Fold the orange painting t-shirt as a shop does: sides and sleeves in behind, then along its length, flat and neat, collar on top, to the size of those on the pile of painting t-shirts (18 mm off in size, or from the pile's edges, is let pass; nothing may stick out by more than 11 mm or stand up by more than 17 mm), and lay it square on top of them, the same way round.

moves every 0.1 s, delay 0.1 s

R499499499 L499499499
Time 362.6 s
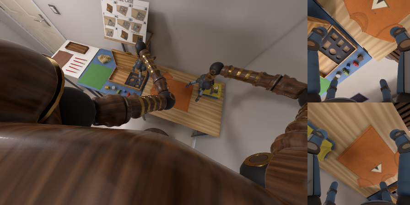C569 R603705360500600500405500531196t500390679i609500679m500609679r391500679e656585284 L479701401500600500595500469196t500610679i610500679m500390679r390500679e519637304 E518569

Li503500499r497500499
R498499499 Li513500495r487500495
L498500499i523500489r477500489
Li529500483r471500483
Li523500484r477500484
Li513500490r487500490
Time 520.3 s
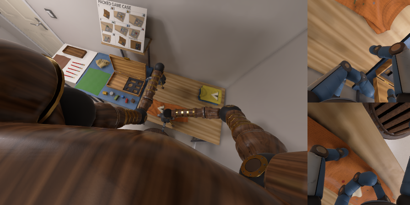C569 R534776312502599510402500521079t500451679i640500661m498549678r526500613e611642286 L516735388503600502452503412080t500550679i474500614m500450679r360500660e478666289 E518569

L519496499501511498500e500498508
L519496499501511499500e499498508
L519497498501512499500e499498508
L519498497501513498500e499498508
L519499495501513498500e498498508
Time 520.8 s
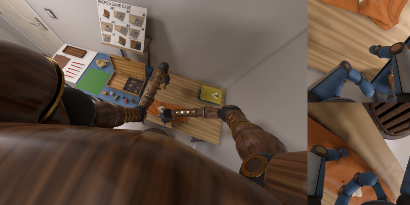C569 R534776312502599510402500521079t500451679i640500661m498549678r526500613e612642286 L527733388505600503435506425080t500550679i474500614m500450679r360500660e477665292 E518569

L518499494501513499500e497498508
L517501493501514499500e497498509
L516502492501514499500e497498509
L516503491501514500500e496498509
L514504490500514500500e496499509
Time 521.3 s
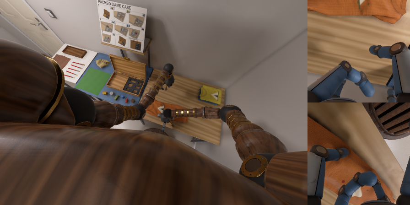C569 R534776312502599510402500521079t500451679i640500661m498549678r526500613e611642286 L537734386507600503417508444080t500550679i474500614m500450679r360500660e475665295 E518569

L512506488499514500500e496499508
L511507487499514500500e495499507
L509508486500513500500e494499507
L507509485499513500500e494499506
L505509485499513501500e495499506
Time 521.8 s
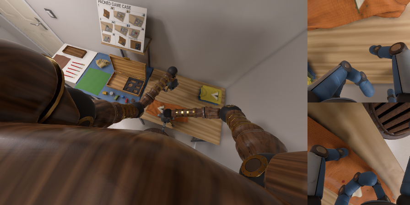C569 R534776312502599510402500521079t500451679i640500661m498549678r526500613e611642286 L544737379507600501405507468080t500550679i474500614m500450679r360500660e471664299 E518569

L503510485499512501500e494499507
L502511484498512501500e494499506
L500512483498512501500e494499506
L499512484498511501500e494499505
L498511485498510501500e495499505
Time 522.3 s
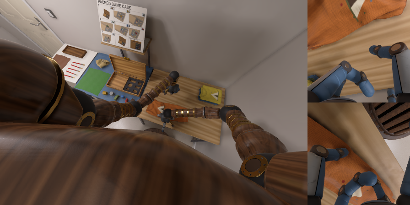C569 R534776312502599510402500521079t500451679i640500661m498549678r526500613e611642286 L546744371504600497400504492080t500550679i474500614m500450679r360500660e468664301 E518569

L498511484498509501500e495499505
L497511485498508501500e495499505
L496510486498508501500e496499504
L495509487498507501500e496499504
L496509488498506501500e497499504
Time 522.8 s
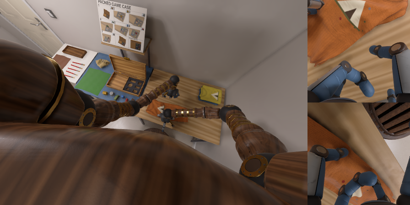C569 R534776312502599510402500521079t500451679i640500661m498549678r526500613e611642286 L545750363501600493400501509080t500550679i474500614m500450679r360500660e465665302 E518569

L496508489498506501500e497499504
L496506491499505501500e498499504
L496505493499503500500e498499503
L497504494499502500500e499499503
L498502495499502500500e500499504
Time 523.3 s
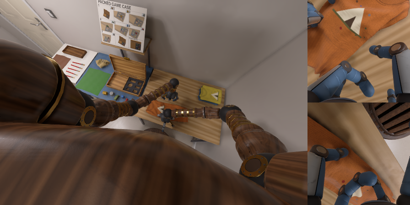C569 R534776312502599510402500521079t500451679i640500661m498549678r526500613e611642286 L543755357498600490402500519080t500550679i474500614m500450679r360500660e462665302 E518569

L499500497
hold
hold
hold
Le498496509
Le494495515
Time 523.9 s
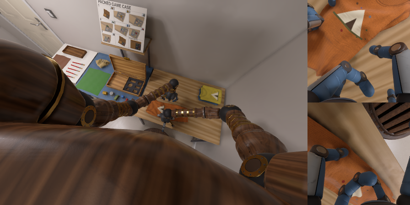C569 R534776312502599510402500521079t500451679i640500661m498549678r526500613e611642286 L543755356498599489402500521080t500550679i474500614m500450679r360500660e462665302 E518569

Le493494518
Le493493519
Le493492520
Le493492521
L500499499500500500500e493491522
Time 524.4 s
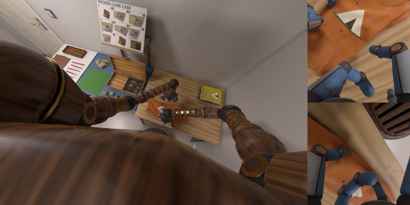C569 R534776312502599510402500521079t500451679i640500661m498549678r526500613e611642286 L543756356498599490402500521080t500550679i474500614m500450679r360500660e457662310 E518569

Le494489523
Le494488523
Le495487524
Le496485525
Le497484525
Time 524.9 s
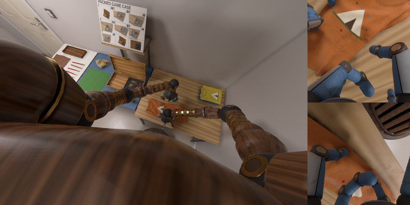C569 R534776312502599510402500521079t500451679i640500661m498549678r526500613e612642286 L543756356498600490402500521080t500550679i474500614m500450679r360500660e453657321 E518569

Le498483525
Le499483525
Le501482524
Le503480524
Le504479524
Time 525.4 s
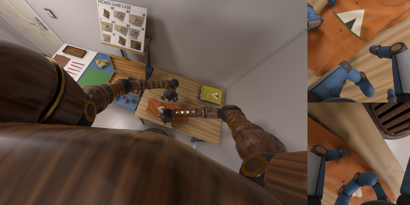C569 R534776312502599510402500521079t500451679i640500661m498549678r526500613e612642286 L543756356498599490402500521080t500550679i474500614m500450679r360500660e451648334 E518569

L499499499e506479523
Le507479521
Le507484515
hold
hold
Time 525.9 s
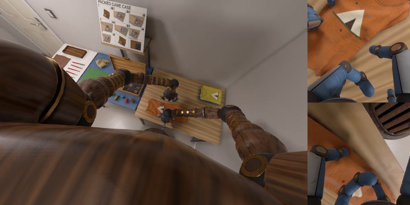C569 R534776312502599510402500521079t500451679i640500661m498549678r526500613e611642286 L543756356498599490402500521080t500550679i474500614m500450679r360500660e453638345 E518569

hold
hold
L499501499
L499503499
L499504498
L499504497
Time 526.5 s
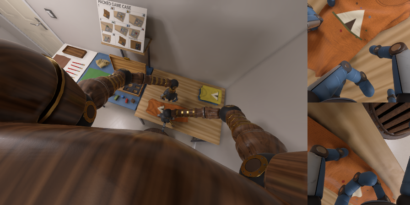C569 R534776312502599510402500521079t500451679i640500661m498549678r526500613e611642286 L542757356498599490402500521080t500550679i474500614m500450679r360500660e453638345 E518569

L499505497
L499505498
L499505498
L500505498
L500505498
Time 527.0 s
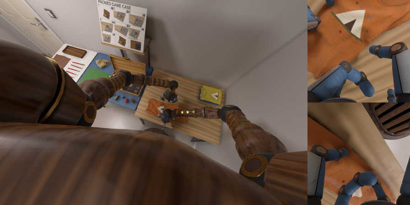C569 R534776312502599510402500521079t500451679i640500661m498549678r526500613e611642286 L542760355498599490402500521080t500550679i474500614m500450679r360500660e454639344 E518569

L499504498
L499504498
L499505498
L499505498
L499504497501499500500
